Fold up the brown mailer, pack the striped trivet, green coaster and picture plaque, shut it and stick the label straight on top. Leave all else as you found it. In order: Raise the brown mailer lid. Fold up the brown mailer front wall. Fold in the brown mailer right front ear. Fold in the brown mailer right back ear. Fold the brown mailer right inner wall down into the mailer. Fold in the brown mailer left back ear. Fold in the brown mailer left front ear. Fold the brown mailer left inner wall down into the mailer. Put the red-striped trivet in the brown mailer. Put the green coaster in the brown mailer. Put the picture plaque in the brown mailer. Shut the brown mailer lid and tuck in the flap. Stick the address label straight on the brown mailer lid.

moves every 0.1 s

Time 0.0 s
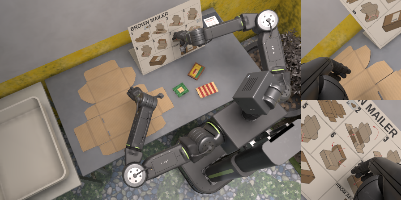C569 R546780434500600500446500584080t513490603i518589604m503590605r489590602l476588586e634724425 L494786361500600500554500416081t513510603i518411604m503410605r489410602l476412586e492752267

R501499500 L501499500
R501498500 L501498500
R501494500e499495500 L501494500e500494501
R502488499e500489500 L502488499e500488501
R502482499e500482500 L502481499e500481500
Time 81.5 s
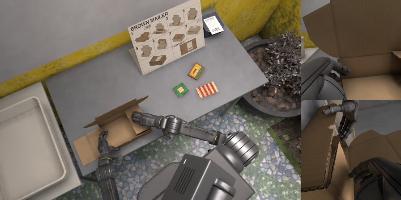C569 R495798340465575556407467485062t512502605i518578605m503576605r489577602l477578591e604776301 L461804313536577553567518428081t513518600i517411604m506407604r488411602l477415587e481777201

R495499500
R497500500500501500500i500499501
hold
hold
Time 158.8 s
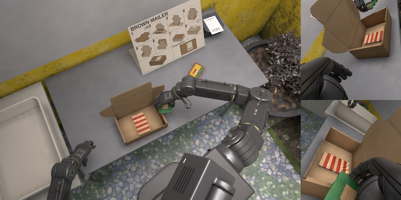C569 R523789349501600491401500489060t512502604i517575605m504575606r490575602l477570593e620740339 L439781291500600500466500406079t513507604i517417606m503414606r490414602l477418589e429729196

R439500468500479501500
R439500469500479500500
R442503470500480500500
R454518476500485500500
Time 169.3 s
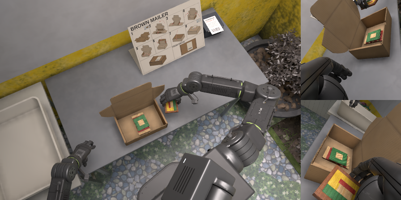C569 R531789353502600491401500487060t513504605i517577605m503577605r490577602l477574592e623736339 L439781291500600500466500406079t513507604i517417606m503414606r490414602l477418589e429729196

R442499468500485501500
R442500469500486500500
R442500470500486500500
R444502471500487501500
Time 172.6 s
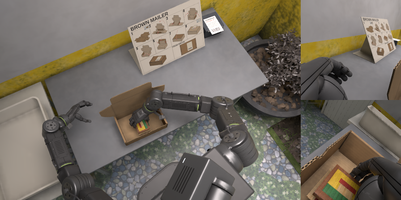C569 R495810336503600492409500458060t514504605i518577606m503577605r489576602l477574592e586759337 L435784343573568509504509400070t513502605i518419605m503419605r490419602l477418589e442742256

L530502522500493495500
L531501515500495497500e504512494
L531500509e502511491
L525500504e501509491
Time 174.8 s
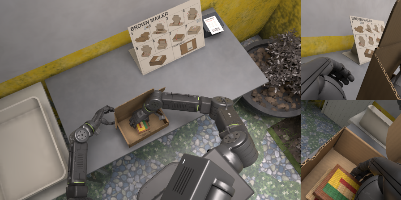C569 R495811335504600492409500458060t514504605i518576606m504577605r489576602l477574592e586759337 L465786338575565514511508401046t509490604i517433605m503430605r490429602l478430593e441754235

L522500506t504496500i500505500m500505500r500505500e502501505
L518500508t504496500i500505500m500505500r500505500l499502499
L515499509t504501501i500505500m500505500r500505500l500505500
L512499509i500505500m500505500r500505500l500506500
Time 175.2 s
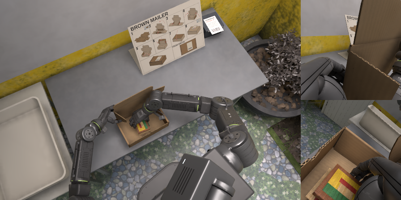C569 R495811335504600492409500458060t514504605i518576606m503577605r489576602l477574592e586759337 L471786340575564514511508401038t510488604i517439605m504436605r490435602l477433591e442754237

L509499509i500505500m500505500r500505500l500506500
L507499509t502499500i500505500m500505500r500505500l500505500
L505499508t502499500i500505500m500505500r500505500l500505500
L504499507i500505500m500505500r500505500l500505500
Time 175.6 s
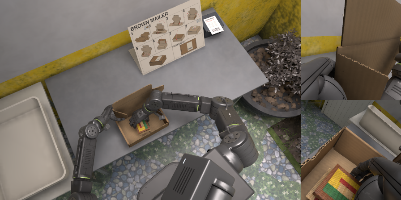C569 R495811336504600492409500459060t514504605i518576606m503577605r489576602l476574592e586759337 L474785343576564514511508401035t511492605i517445605m504443605r490441602l477440592e443754240

L503499506i500505500m500505500r500505500l500505500
L503499506i500505500m500505500r500505500l500505500
L502499506i500505500m500505500r500505500l500505500
L501500505i501500500m500505500r500506500l500505500
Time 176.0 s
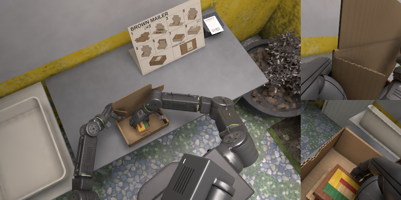C569 R495811336504600492409500459060t514504605i518576606m503577605r489576602l476574592e586759337 L475785345576564514511508401030t511493605i517451606m504449605r490448602l477446592e444754242

L501500504t502487499i500504499m500502499r500507500l500507500
L501499504t503470494i499512495m500504497
Lt504457485i499520490m500508495
Lt504463484i499521488m500508496
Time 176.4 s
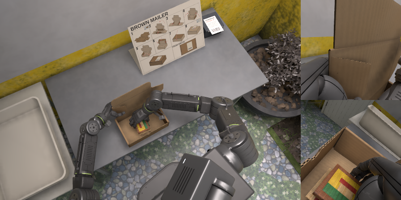C569 R495811336504600492409500459060t514504605i518576606m503577605r489576602l476574592e586759337 L475785346576564514511508401006t513473602i516454604m504455602r490454602l477453592e445754243

Lt503471486i499526486m501511497r500502500l500502500
Lt503470485i499530484m501510497r500507500l500507500
Lt503469484i498531484m500511496
Li497529484
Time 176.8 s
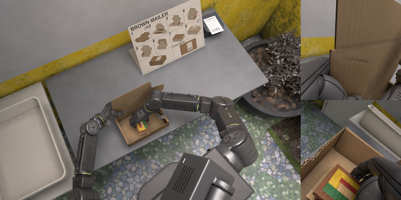C569 R495811336504600492409500459060t514504605i518576606m503577605r489576602l476574592e586759337 L474785347575564515512509401004t514474603i517456606m504459603r490460603l476458592e444754243

Lt501472487i498522489m500507496
Rt498520499i500490500r501496500l501500500 L501500498t500481493i499516493m500505497
L498500496t500493498i499506498m501501499
L493500492t500501500i500500499m501499501r500499500l500499500
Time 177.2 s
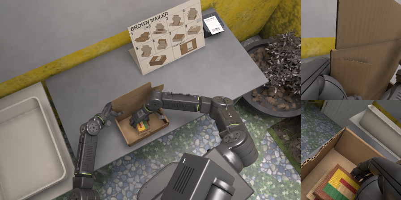C569 R495811336503600492409500459060t514504605i518576606m503577605r489576602l477574592e586759337 L474785346575564515512509401005t514475603i517455606m503460603r490461602l477460592e444754243

L487500488i501500499m501499500r500498500l500498500
L480500483t499502500i500499500m500498500r500497500l500497500
L473500478t500502500i500498500m500497500r500496500l499496500
L467500474t499504500i500495499m500492500r500492500l499493500
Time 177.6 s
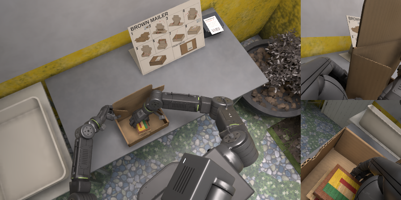C569 R495811336504600492409500459060t514504605i518576606m503577605r490576602l477574592e586759337 L469785342575564514511509401012t514478604i517452607m503456604r490459602l477458591e442754238

L459500470500500500500t499510500i500486498m500486500r500482500l500485500
L457499470t499513501i500480498m500483501r500479500l500480501
L469499479t499508501i500486499m500485501r500485500e492494486
L485499490t499501500i500495500r500491500l500490500e495495495
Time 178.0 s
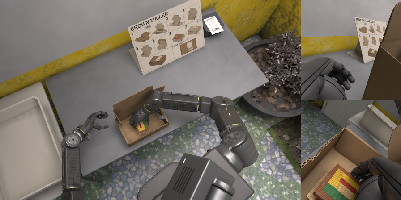C569 R495811336504600492409500459060t513504605i518576606m503577605r490576602l477574592e586759337 L454785331575564515512509401041t513490604i517434604m503438605r490438602l476437592e439752230

Lt500497500i500501501l501495499
L500500499
hold
hold
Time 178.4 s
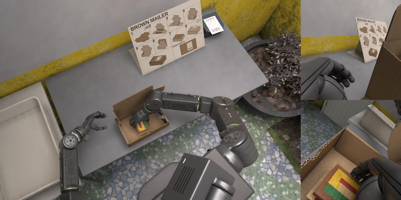C569 R495811336504600492409500459060t513504605i518576606m503577605r490576602l477574592e586759337 L453785331575564514511509401040t513487604i517434605m503434605r490434602l477432592e438752230

hold
R501499500500500500500
hold
R500500500
hold
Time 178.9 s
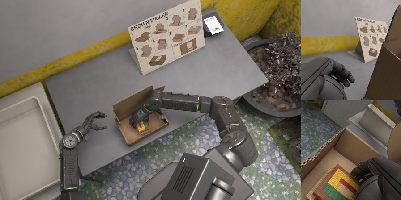C569 R495811336504600492409500459060t513504605i518576606m503577605r490576602l477574592e586759337 L453785331575564514511509401040t513487604i517434605m503434605r490434602l477432592e438752230

R501499499
hold
hold
hold
Rt499514499i500493500m500497500r500498500 L498497481502502507500t500503500i500497500m500497500r500497500l500497500
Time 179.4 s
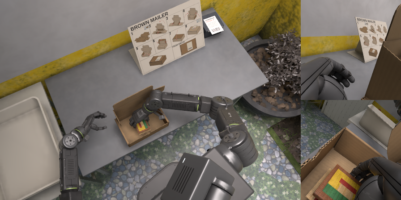C569 R495811336504600492409500459060t513504605i518576606m503577605r490576602l477574592e586759337 L453785331575564514511509401040t513487604i517434605m503434605r490434602l477432592e438752230

Rt500504500i500498500m500499500r500499500 L496496462504503515500t500509500i500491500m500491500r500491500l501494500
Rt500499500i500501500m500501500r500501500l500501500 L496495449506504520500t500514500i500486500m500486500r500487500l501490499
R501498498t500499500i500501500m500501500r500501500l500502499 L499494448507505521500t500517500i500484500m500484500r500484500l500488497
R503488496t500499500i500502500m500502500r500502500 L508495456508506520500t500516499i500486499m500485500r500485499l500489495
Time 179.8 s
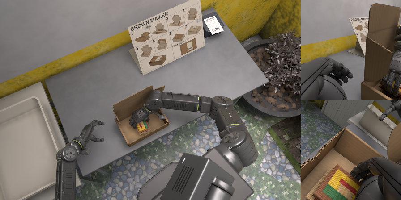C569 R496810336504600492409500459063t513502604i518578605m503578605r489577602l478575592e587759337 L450784316561578516505517402069t513501605i517419606m503420605r490420603l477421590e435748213

R505477494t500498500i500503500m500503500r500503500l500503499 L518496466509506520500i500492498m500490500l499492496
R507467493t500497500m500503500r500503500l499504499 L530496476510507519500l499494497
R511462493t500497500i500501500l499507498 L539496484511507518500r500498500
R519462496500501500500 L547497491512507517500
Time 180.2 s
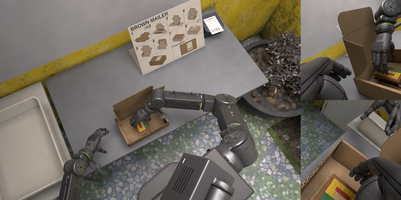C569 R498800333503600493409500459069t513499604i518581605m503581605r489581602l477578591e590756339 L458783306542588523492528404081t513510603i517415605m503411605r489410602l476413586e434744201

R529464500501502501500 L553498496512507517500
R541470506502503501500 L556497499513507517500
R550476511502504501500 L554497501513507516500
R556481515503505501500 L538497501509505511500
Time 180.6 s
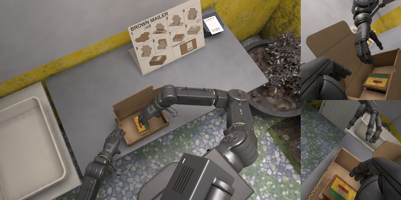C569 R510789335502600495407500462070t513498604i518580605m503581605r489581602l477579590e604749341 L476783306525591534477540411081t513511603i517415605m503410605r489410602l476412586e439749199

R558485517503506501500 L521498503506502505500
R559487518503506501500m500500501 L517501515508499503500
R557489519502506500500 L524503529513498504500
R547493522498510500500 L531504540517497505500
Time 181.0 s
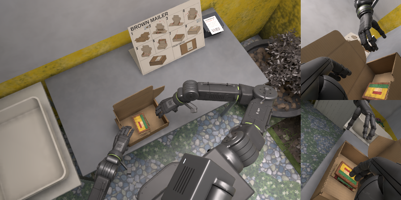C569 R528784341500600499405499468070t513498604i518580605m503581605r489581602l477579590e625734339 L483783309521589542474546415081t513511603i517415605m503410605r489410602l476412586e445758202

R536497525493514501500 L534504543518496505500
R527499528490517501500 L531507543517496505500
R524500528489518501500 L526510541516497504500
R522500528488518501500 L518515537512498503500
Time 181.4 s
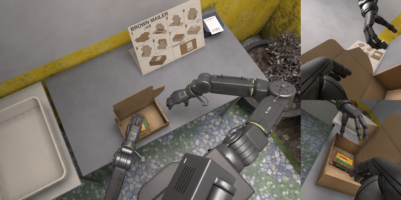C569 R542783351497599489401496488070t513498604i518580605m503581606r489581602l477579590e633721337 L496785327513578562474563427081t513511603i517415605m503410605r489410602l476412586e461772212

R520500528488518501500 L510519532508498502500
R517500528488518502500 L503522526505499502500
R514500529488518502500 L498523520
R509500530487517503500 L496522514
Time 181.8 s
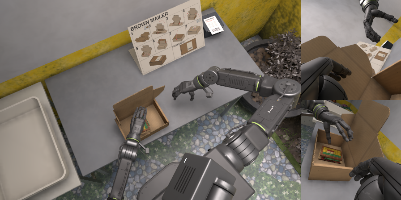C569 R548783359492597476401493508070t513498604i518580605m503581606r489581602l477579590e635716336 L498791337511573568474568431081t513511603i517414605m503410605r489410602l476412586e467775221

R504500531487516504500 L496520508
R498500532486515505500 L497517505
R493500533486515505500 L498515502
R488500533486514506500 L499510500
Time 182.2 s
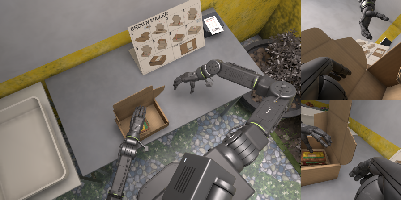C569 R549783373479590461406492532070t513498604i518580605m503581606r489581602l477579590e632724337 L497799341511573568473568432081t513510603i517414605m503410605r489410602l476412586e467774224

R483500532486514507500
R477501531486514507500
R472502528486514508500
R466503522486514508500 Lt501504499
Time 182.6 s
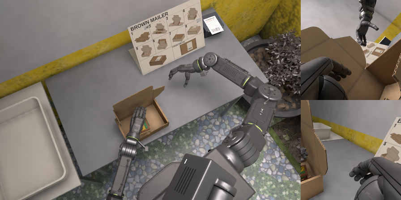C569 R541783384463579450413491549070t513498604i518580605m503581606r489581602l477579590e623735340 L497800340511573567473567431081t512508604i517414605m503410605r489410602l476412586e467774224

R461503515487514508500e472520507
R457503505490513507500
R456503496493511505500 L499503500501500499500t501505498
R460502488495509504500
